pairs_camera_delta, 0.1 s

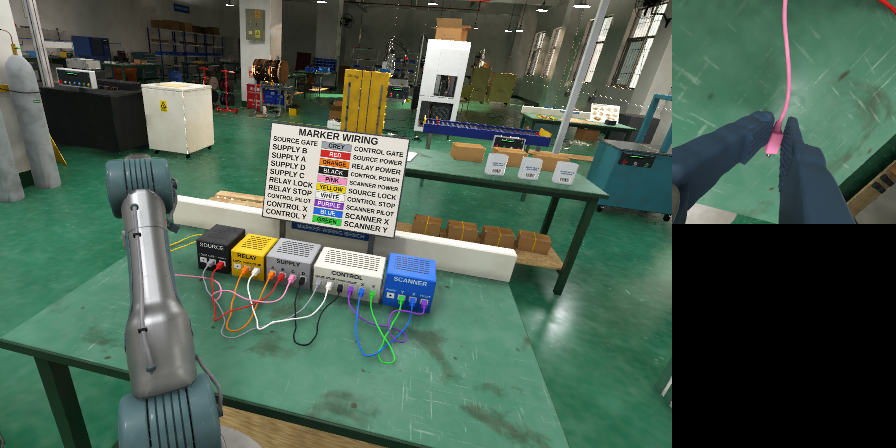R -531 143 1065, -2 98 17, 25 17 -95, 13. Base. Camera 1481, 8 -91 -41

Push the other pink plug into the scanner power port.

position x=+11 y=+27 z=-60 rotation rx=-0.6 ry=+6.4 rz=+2.9 grip=-13 | base forward=+0 left=+0 turn_left=+0.0
